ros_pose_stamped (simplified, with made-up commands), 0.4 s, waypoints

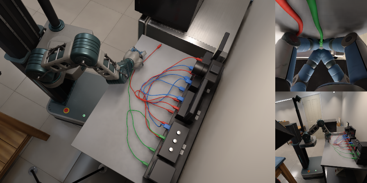R 434 164 24, 13 80 -59, -63 52 57, 6, tips 0 -16 155, 16 0 155, 0 8 151, -8 0 151. Base. Camera 588 -470 1035, -9 37 -93, 96 27 2
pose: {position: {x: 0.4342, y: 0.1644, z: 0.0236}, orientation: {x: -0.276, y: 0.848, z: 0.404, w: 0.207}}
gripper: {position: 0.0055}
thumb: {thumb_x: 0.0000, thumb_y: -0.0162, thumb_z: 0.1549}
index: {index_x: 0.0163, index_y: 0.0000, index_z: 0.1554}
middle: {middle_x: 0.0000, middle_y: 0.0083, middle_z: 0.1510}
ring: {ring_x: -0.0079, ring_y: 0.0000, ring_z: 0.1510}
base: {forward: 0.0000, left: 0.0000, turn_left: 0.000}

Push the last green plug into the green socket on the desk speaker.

pose: {position: {x: 0.4343, y: 0.1634, z: 0.0773}, orientation: {x: -0.276, y: 0.847, z: 0.404, w: 0.207}}
gripper: {position: 0.0000}
thumb: {thumb_x: 0.0000, thumb_y: 0.0143, thumb_z: 0.1332}
index: {index_x: -0.0275, index_y: 0.0000, index_z: 0.1165}
middle: {middle_x: 0.0000, middle_y: -0.0254, middle_z: 0.1202}
ring: {ring_x: 0.0260, ring_y: 0.0000, ring_z: 0.1200}
base: {forward: 0.0002, left: 0.0000, turn_left: 0.000}
